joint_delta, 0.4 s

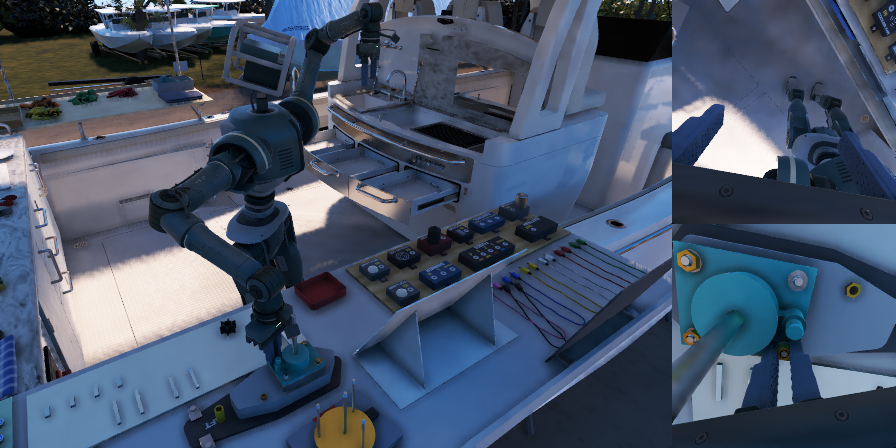R joints 52 95 -70 83 -85 73 4, 325 -618 90, 0 0 -100, -27 -96 0, 13. L joints -1 142 38 92 -32 110 -148, 312 276 536, 0 0 -100, 0 -100 0, 110. Torso joints 500. Base. Camera 689 -1257 865, -27 82 -51, 95 31 0

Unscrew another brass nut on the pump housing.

R485501513503501497033496 B500500500
